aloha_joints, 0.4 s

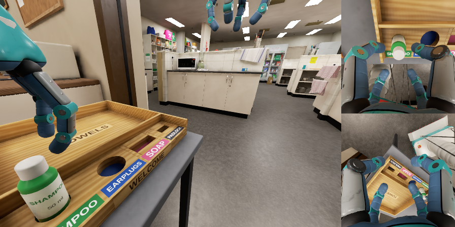R joints 89 85 -48 118 119 -109 -50, 351 -320 295, -1 0 -100, -36 93 0, 59, tips 0 -37 123, 36 0 123, 0 36 123, -36 0 123. L joints 96 33 -73 117 -84 88 85, 326 33 128, 0 0 -100, 95 -31 1, 56, tips 0 37 123, 36 0 123, 0 -33 123, -32 0 123. Torso joints 357. Base. Camera 157 -48 206, 80 -48 -37, -52 -86 0
[1.669, 0.576, -1.273, 2.040, -1.469, 1.533, 1.486, 0.45, 0.000, 0.037, 0.123, 0.036, 0.000, 0.123, 0.000, -0.033, 0.123, -0.032, 0.000, 0.123, 1.546, 1.485, -0.831, 2.062, 2.072, -1.907, -0.877, 0.47, 0.000, -0.037, 0.123, 0.036, 0.000, 0.123, 0.000, 0.036, 0.123, -0.036, 0.000, 0.123, 0.357, 0.000, 0.000, 0.000]

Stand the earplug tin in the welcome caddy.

[1.680, 0.805, -1.162, 2.130, -1.333, 1.610, 1.375, 0.52, 0.000, 0.040, 0.123, 0.039, 0.000, 0.123, 0.000, -0.040, 0.123, -0.039, 0.000, 0.123, 1.546, 1.484, -0.831, 2.061, 2.071, -1.908, -0.877, 0.47, 0.000, -0.037, 0.123, 0.036, 0.000, 0.123, 0.000, 0.036, 0.123, -0.036, 0.000, 0.123, 0.357, 0.000, 0.000, -0.001]
